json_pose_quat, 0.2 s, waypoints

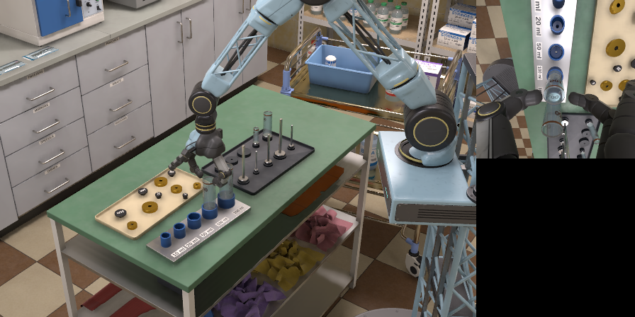R 680 -48 150, -1 1 -100, 80 -60 -1, 44, tips 0 -35 158, 30 124 157, 0 33 160, -30 124 157. Camera 464 1643 1300, 6 -84 -53, -100 -7 0
{"arm": {"position": [0.680, -0.048, 0.150], "rotation": [0.005, -0.895, -0.447, 0.002], "gripper": 0.044, "thumb": [0.000, -0.035, 0.158], "index": [0.030, 0.124, 0.157], "middle": [0.000, 0.033, 0.160], "ring": [-0.030, 0.124, 0.157]}}

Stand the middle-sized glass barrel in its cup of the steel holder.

{"arm": {"position": [0.680, -0.048, 0.153], "rotation": [-0.002, -0.893, -0.449, -0.002], "gripper": 0.045, "index": [0.030, 0.124, 0.158], "ring": [-0.030, 0.124, 0.158]}}
